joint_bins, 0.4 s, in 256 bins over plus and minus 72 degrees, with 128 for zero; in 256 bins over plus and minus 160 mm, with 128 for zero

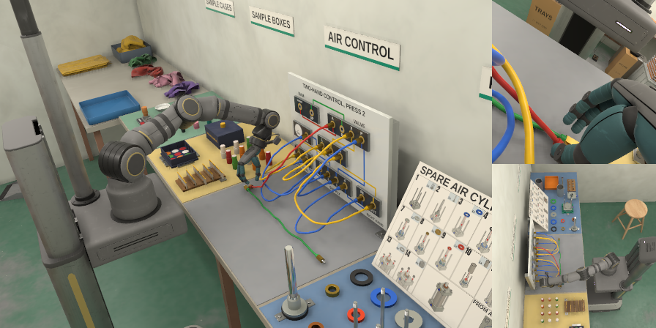R joints -30 75 -36 52 -149 -102 12, 472 82 47, -3 -25 -97, -99 11 0, 23, tips 13 22 104, 18 57 105, 3 57 105. Torso joints 580. Base. Camera -85 -1229 881, 34 81 -48, 89 -44 -12

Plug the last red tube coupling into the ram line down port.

135 142 126 103 128 121 127 73 128 128 128 128 128 128 128 128 128 128 128 128 128
